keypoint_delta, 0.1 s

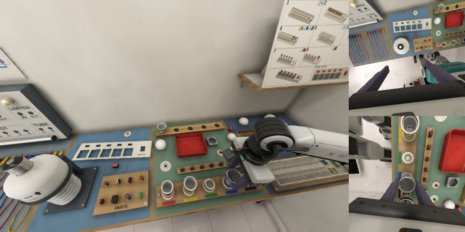R 220 471 169, 0 100 0, -5 0 100, 52. L -368 100 79, 0 100 0, 99 0 10, 128. Base. Head -6 43. Camera 550, 0 68 73, 100 0 0

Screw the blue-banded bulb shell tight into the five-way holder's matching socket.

R499502499501500487499500515 L500500500 B500500500
